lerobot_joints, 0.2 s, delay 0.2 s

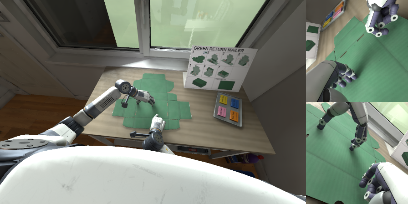R joints -8 4 -57 114 -46 -79 57, 350 35 742, 21 -1 -98, 98 -5 21, 27, tips 16 18 106, 16 76 107, 6 44 74, -10 40 66, -21 39 60. L joints 23 35 -36 99 68 -67 -54, 485 132 755, 12 -2 -99, -12 99 -3, 88, tips 12 5 124, 19 -97 125, 4 -99 125, -12 -94 122, -27 -96 107. Torso joints 678. Base. Head 10 57. Camera 114 12 1377, 54 9 -84, 17 -99 0
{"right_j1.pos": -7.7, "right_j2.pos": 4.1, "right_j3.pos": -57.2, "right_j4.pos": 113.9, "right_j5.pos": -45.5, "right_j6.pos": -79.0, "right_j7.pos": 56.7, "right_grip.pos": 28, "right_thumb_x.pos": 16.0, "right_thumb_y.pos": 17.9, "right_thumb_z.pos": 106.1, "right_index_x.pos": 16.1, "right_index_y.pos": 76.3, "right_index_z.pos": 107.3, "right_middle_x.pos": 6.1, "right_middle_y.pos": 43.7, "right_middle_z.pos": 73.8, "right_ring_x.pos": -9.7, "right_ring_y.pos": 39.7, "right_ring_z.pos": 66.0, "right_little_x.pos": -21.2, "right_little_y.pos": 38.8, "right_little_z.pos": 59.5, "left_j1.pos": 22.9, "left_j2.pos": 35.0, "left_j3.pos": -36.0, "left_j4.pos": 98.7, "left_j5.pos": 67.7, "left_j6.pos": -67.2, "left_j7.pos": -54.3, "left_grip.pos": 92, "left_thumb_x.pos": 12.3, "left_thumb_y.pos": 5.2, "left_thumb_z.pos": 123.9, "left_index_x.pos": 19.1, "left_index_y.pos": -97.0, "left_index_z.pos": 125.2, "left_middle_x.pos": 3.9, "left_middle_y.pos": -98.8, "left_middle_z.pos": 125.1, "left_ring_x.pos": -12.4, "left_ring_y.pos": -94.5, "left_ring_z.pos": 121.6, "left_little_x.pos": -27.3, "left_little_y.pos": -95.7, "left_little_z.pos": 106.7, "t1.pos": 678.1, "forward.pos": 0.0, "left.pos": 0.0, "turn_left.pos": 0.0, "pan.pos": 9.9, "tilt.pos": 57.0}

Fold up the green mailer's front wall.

{"right_j1.pos": -7.4, "right_j2.pos": 9.2, "right_j3.pos": -54.6, "right_j4.pos": 115.6, "right_j5.pos": -39.3, "right_j6.pos": -68.4, "right_j7.pos": 63.1, "right_grip.pos": 28, "right_thumb_x.pos": 16.5, "right_thumb_y.pos": 17.8, "right_thumb_z.pos": 106.0, "right_index_x.pos": 16.2, "right_index_y.pos": 75.9, "right_index_z.pos": 107.1, "right_middle_x.pos": 6.1, "right_middle_y.pos": 43.7, "right_middle_z.pos": 73.7, "right_ring_x.pos": -9.8, "right_ring_y.pos": 39.7, "right_ring_z.pos": 65.9, "right_little_x.pos": -20.6, "right_little_y.pos": 38.9, "right_little_z.pos": 59.8, "left_j1.pos": 23.1, "left_j2.pos": 34.0, "left_j3.pos": -37.3, "left_j4.pos": 96.4, "left_j5.pos": 66.2, "left_j6.pos": -67.3, "left_j7.pos": -54.6, "left_grip.pos": 90, "left_thumb_x.pos": 15.3, "left_thumb_y.pos": 2.7, "left_thumb_z.pos": 125.0, "left_index_x.pos": 20.8, "left_index_y.pos": -97.5, "left_index_z.pos": 125.9, "left_middle_x.pos": 4.0, "left_middle_y.pos": -99.3, "left_middle_z.pos": 125.2, "left_ring_x.pos": -12.4, "left_ring_y.pos": -94.3, "left_ring_z.pos": 121.6, "left_little_x.pos": -27.2, "left_little_y.pos": -95.7, "left_little_z.pos": 106.8, "t1.pos": 676.4, "forward.pos": -0.1, "left.pos": 0.2, "turn_left.pos": 0.0, "pan.pos": 10.0, "tilt.pos": 56.9}
